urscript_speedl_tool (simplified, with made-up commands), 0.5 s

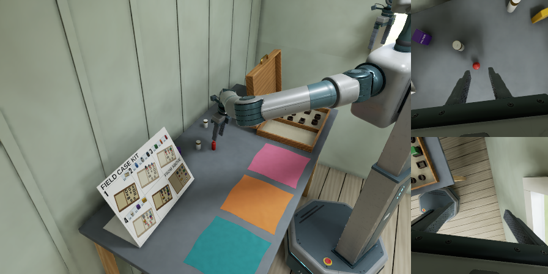R 1027 643 1761, 0 100 0, 81 0 59, 128. L 65 948 1256, -15 98 13, 63 -1 78, 46. Base. Camera 1045, 0 61 80, 100 0 0

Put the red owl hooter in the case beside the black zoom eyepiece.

right: speedl(in_tool([0.000, 0.000, 0.000, 0.00, 0.00, 0.00]), a=5)
right: rq_move(0)
left: speedl(in_tool([0.012, -0.008, 0.018, 0.00, 0.00, 0.00]), a=5)
left: rq_move(164)
set_base([0.000, 0.000, 0.000])
